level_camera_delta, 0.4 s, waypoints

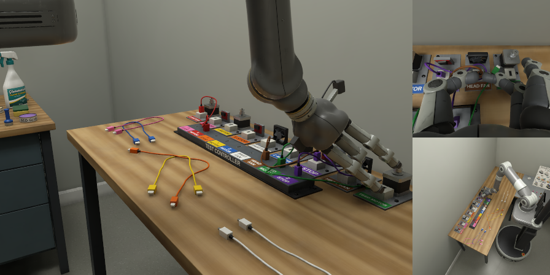R 301 319 804, 65 70 29, 44 -4 -90, 5, tips 0 -17 159, 30 94 177, 0 12 161, -30 95 177. Base. Camera 378, 0 31 95, 100 1 0

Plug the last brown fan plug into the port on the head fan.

R506499507500500500495t500507496i500500500m500490494r500499500 B500500500
